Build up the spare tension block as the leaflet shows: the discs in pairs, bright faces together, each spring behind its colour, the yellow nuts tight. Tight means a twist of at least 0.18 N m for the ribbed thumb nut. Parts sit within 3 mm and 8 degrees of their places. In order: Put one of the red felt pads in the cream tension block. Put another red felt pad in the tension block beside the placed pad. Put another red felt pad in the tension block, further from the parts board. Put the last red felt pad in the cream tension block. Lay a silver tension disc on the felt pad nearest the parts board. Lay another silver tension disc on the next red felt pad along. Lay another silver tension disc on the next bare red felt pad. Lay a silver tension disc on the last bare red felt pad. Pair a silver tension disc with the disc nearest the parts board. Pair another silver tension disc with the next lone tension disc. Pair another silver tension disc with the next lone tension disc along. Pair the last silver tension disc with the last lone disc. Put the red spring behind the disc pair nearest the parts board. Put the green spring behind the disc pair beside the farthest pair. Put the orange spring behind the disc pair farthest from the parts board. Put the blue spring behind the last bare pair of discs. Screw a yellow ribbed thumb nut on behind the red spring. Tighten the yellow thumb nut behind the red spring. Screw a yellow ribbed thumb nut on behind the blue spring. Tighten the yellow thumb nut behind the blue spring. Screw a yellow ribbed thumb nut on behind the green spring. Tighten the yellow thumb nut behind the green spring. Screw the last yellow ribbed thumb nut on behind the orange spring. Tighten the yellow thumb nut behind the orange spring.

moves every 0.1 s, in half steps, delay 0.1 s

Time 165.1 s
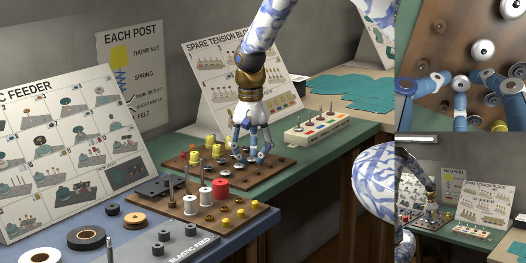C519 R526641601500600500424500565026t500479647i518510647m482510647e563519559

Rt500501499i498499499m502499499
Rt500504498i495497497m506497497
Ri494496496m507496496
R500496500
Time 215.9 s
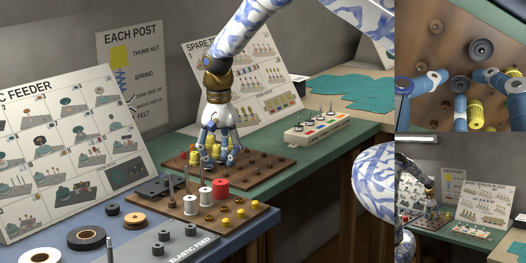C519 R507641599500600500427500568036t500474647i522513646m478513647e554528556

Rt500504500i498498500m503498500
Rt500506500i496497500m504497500
Rm504497500
Rt500506500i496498500m505497500
Rt500506500i496498500m505498500
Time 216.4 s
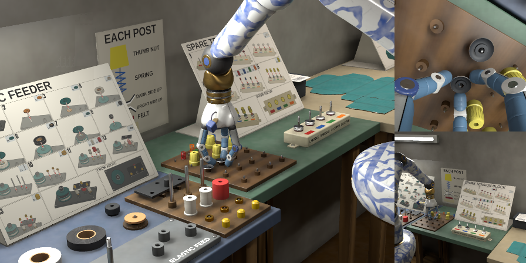C519 R507641599500600500427500568026t500480647i519511647m482510647e554528556

Rt500501500i496498500m505498500
Rt500503499i499499500m502499500
Rt500506497i495497497m505497497
Rt500507497i494496497m506496497
R500494500
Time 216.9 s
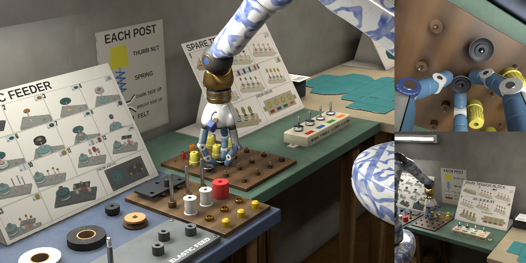C519 R507641599500600500427500568023t500481647i518510647m484509647e554528556

R500484500
R500470500
R502460500
R504450502
